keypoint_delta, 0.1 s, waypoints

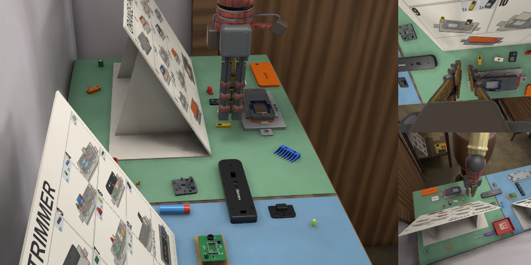R 70 543 956, 0 100 -1, -5 1 100, 16. Base. Camera 1418, 1 53 85, 100 -2 0

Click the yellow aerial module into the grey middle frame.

R493525544502500501499500501 B500500500
